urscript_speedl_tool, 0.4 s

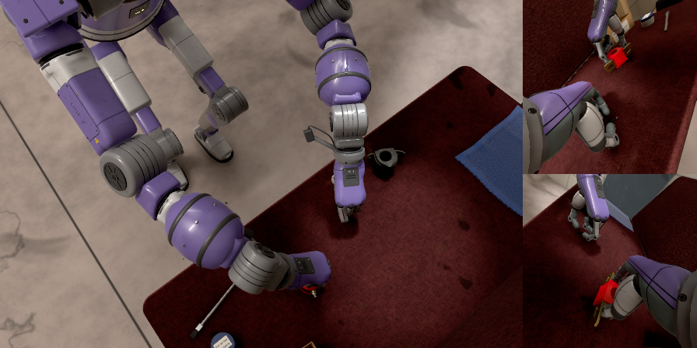R 42 960 243, 2 100 -8, 96 0 28, 24, tips 15 22 124, 15 76 125, 6 45 63, -10 42 56. L 125 984 417, 0 100 0, -8 0 100, 9, tips 17 -30 106, 18 -64 108, 6 -43 74, -10 -40 66. Camera 986, -5 89 46, 100 6 0

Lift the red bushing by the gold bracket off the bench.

speedl(in_tool([0.000, 0.000, 0.000, 0.00, 0.00, 0.00]), a=5) # right
rq_move(232) # right
set_thumb([0.000, 0.000, 0.000]) # right
set_index([0.000, 0.000, 0.000]) # right
set_middle([0.000, 0.000, 0.000]) # right
set_ring([0.000, 0.000, 0.000]) # right
speedl(in_tool([-0.001, 0.000, 0.023, 0.00, 0.00, 0.00]), a=5) # left
rq_move(231) # left
set_thumb([0.000, 0.000, 0.000]) # left
set_index([0.000, 0.000, 0.000]) # left
set_middle([0.000, 0.000, 0.000]) # left
set_ring([0.000, 0.000, 0.000]) # left
